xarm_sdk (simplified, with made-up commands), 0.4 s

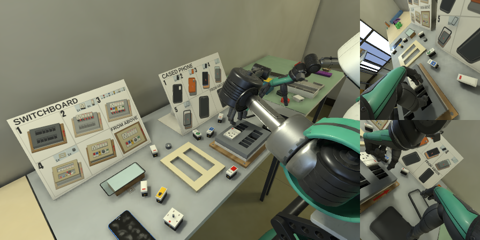R 470 -248 124, 0 0 -100, 94 34 0, 96, tips 15 -12 123, 21 106 124, 4 106 125, -13 107 122, -28 104 102. L 500 -40 88, -1 -9 -100, 3 -100 9, 35, tips 16 -24 124, 23 -74 125, 7 -75 124, -10 -40 64, -21 -40 57. Camera 16 612 633, 67 -47 -58, -59 -81 -2
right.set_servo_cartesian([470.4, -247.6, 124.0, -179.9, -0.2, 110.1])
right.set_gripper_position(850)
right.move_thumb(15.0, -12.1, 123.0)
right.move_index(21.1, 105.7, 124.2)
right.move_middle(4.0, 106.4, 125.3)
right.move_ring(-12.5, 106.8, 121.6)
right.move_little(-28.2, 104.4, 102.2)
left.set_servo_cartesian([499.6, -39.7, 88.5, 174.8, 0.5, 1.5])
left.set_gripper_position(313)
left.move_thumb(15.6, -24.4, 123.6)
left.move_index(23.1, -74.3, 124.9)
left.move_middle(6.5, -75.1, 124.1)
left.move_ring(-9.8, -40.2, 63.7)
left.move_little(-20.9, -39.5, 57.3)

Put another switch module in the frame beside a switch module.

right.set_servo_cartesian([469.9, -247.6, 124.3, -180.0, -0.2, 110.1])
right.move_thumb(14.9, -12.0, 123.1)
right.move_index(21.1, 105.6, 124.3)
right.move_middle(3.9, 106.3, 125.3)
right.move_ring(-12.6, 106.7, 121.6)
right.move_little(-28.2, 104.3, 102.2)
left.set_servo_cartesian([573.5, -53.8, 90.6, 177.3, -0.1, -29.8])
left.set_gripper_position(420)
left.move_thumb(14.5, -15.6, 124.1)
left.move_index(23.4, -78.3, 125.1)
left.move_middle(6.4, -78.0, 125.1)
left.move_ring(-9.8, -40.2, 65.8)
left.move_little(-21.0, -39.5, 59.4)
